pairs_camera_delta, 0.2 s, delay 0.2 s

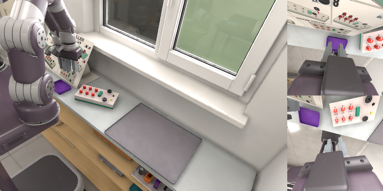R -363 -130 965, -13 77 63, 97 23 -8, 22. L -474 -167 1131, -13 77 63, 79 46 -40, 22. Base. Camera 1507, 13 -77 -63

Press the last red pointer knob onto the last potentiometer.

done
